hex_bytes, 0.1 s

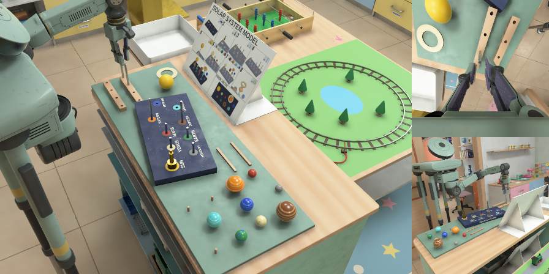R -314 875 1356, 0 100 0, -70 0 -72, 21. Base. Camera 1029, 0 69 73, 100 0 0

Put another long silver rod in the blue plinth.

8037FC834800800800D3F800800800
